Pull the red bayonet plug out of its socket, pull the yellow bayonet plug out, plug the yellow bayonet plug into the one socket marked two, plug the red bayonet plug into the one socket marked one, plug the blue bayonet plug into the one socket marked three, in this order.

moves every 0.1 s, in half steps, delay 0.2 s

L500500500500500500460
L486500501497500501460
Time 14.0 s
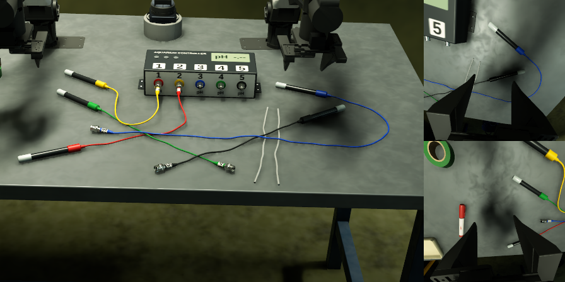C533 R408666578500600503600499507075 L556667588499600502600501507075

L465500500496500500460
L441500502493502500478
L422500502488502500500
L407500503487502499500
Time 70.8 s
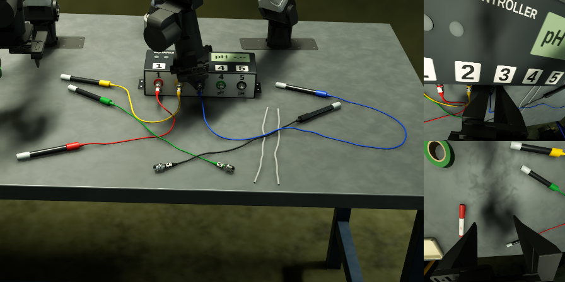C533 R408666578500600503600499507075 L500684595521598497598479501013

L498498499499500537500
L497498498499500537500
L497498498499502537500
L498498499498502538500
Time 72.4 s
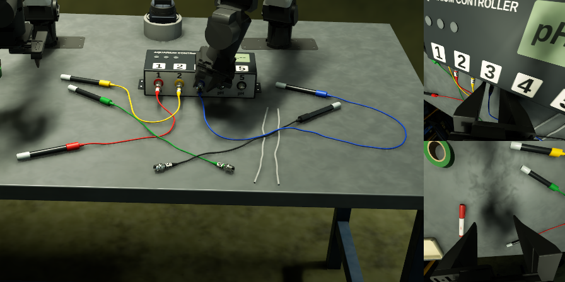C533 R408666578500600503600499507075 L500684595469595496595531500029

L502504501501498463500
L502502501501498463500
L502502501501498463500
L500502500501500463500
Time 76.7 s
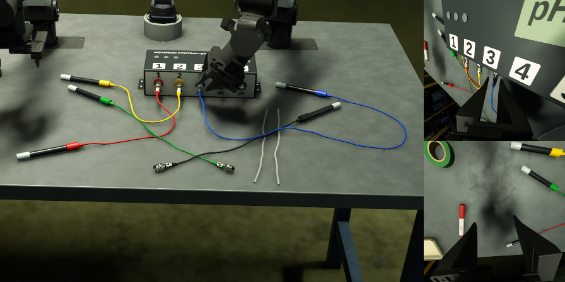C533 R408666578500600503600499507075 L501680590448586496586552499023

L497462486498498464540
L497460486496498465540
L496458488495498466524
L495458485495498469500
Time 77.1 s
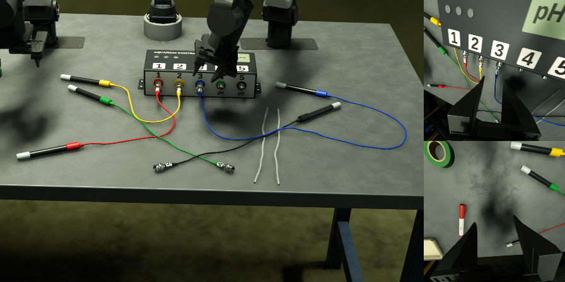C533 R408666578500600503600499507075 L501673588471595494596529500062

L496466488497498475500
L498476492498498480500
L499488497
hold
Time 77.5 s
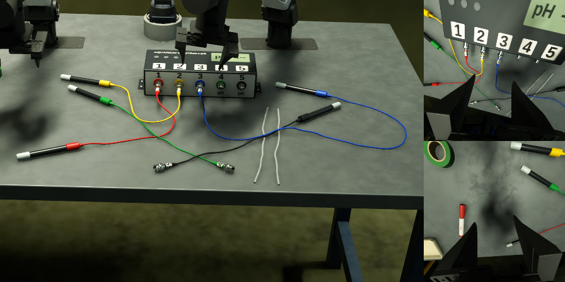C533 R408666578500600503600499507075 L500665585490599491599510500075

hold
hold
hold
hold
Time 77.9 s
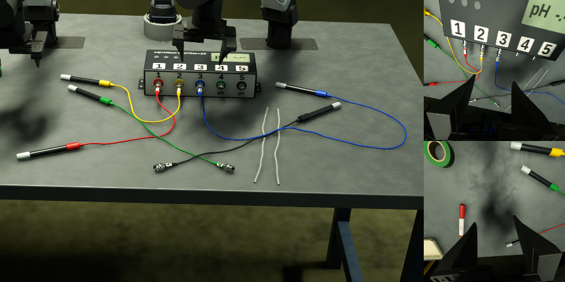C533 R408666578500600503600499507075 L500664585492599490600508500075

hold
hold
hold
hold
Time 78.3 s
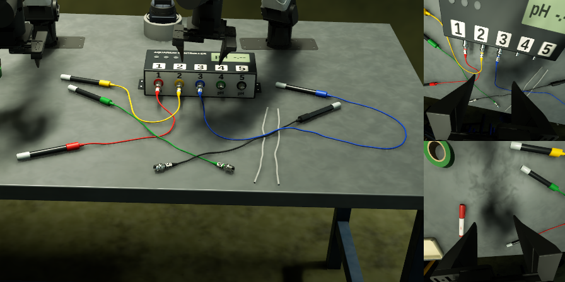C533 R408666578500600503600499507075 L500664585492599490600508500075

hold
hold
hold
hold
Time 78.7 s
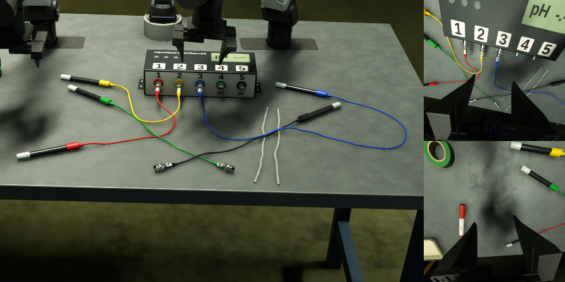C533 R408666578500600503600499507075 L500664585492599490600508500075

done
